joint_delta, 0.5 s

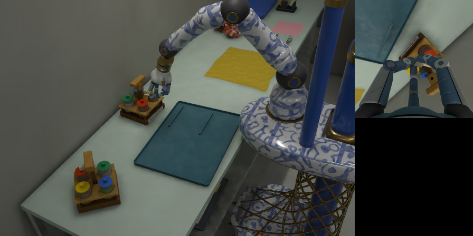R joints -28 33 -18 100 18 31 -9, 592 127 970, 29 6 -95, 94 15 30, 9, tips 0 -6 146, 14 8 147, -14 7 146. Torso joints 577. Base. Camera -196 1207 1927, 42 -65 -63, -87 -49 -7

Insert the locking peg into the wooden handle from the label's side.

R461521432456489538622491i492500497m508500497 B500500500
